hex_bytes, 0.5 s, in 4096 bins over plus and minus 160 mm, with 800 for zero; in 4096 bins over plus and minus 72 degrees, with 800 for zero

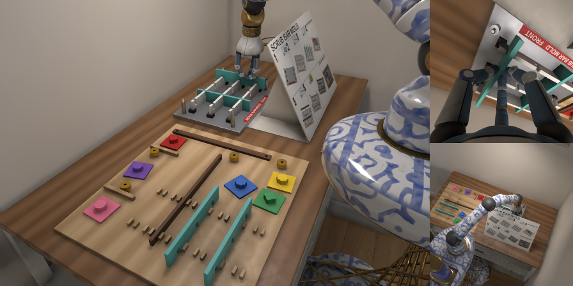R 112 446 1019, -1 100 6, -49 4 -87, 3, tips 0 -13 146, 6 5 145, -5 5 145. Base. Camera 522, -1 59 81, 100 2 0

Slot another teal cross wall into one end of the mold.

80580789F800800800F31800800800800800800800800800800800800
